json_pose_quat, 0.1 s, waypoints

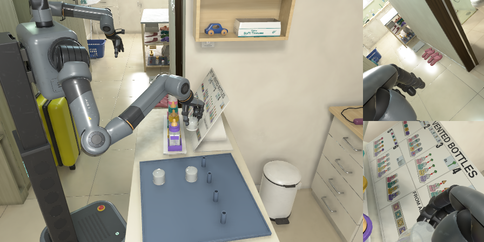R 470 -380 1028, 0 0 -100, 98 20 0, 40, tips 16 17 123, 26 73 124, 6 74 124, -13 42 57. L 518 424 1118, 0 0 -100, -64 -77 0, 96, tips 17 13 122, 29 -106 123, 6 -107 125, -18 -107 121. Camera -177 -1183 1627, 51 69 -51, 81 -59 0
{"right": {"position": [0.470, -0.380, 1.028], "rotation": [0.000, 0.632, 0.775, -0.003], "gripper": 0.040, "thumb": [0.016, 0.017, 0.123], "index": [0.026, 0.073, 0.124], "middle": [0.006, 0.074, 0.124], "ring": [-0.013, 0.042, 0.057]}, "left": {"position": [0.518, 0.424, 1.118], "rotation": [0.001, -0.940, 0.342, -0.002], "gripper": 0.096, "thumb": [0.017, 0.013, 0.122], "index": [0.029, -0.106, 0.123], "middle": [0.006, -0.107, 0.125], "ring": [-0.018, -0.107, 0.121]}}

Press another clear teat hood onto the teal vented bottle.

{"right": {"position": [0.498, -0.317, 1.050], "rotation": [0.000, 0.644, 0.765, 0.000], "gripper": 0.026, "thumb": [0.020, 0.052, 0.113], "index": [0.025, 0.056, 0.120], "middle": [0.006, 0.057, 0.118], "ring": [-0.013, 0.043, 0.056]}, "left": {"position": [0.518, 0.424, 1.119], "rotation": [0.001, -0.939, 0.344, -0.002]}}
